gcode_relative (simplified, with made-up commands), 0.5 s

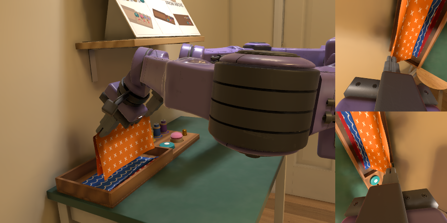R 581 136 172, 70 2 -71, 71 4 70, 2. L 575 327 171, 70 2 -71, -71 -3 -70, 2. Base. Camera 90 794 373, 52 -82 -24, -85 -53 -5

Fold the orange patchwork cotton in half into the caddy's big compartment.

T1 G91 G1 X50.4 Y2.6 Z-11.0 A0.5 B-3.8 C0.2 S0.0
T2 G91 G1 X49.9 Y2.0 Z-11.4 A0.0 B-4.0 C0.1 S0.0
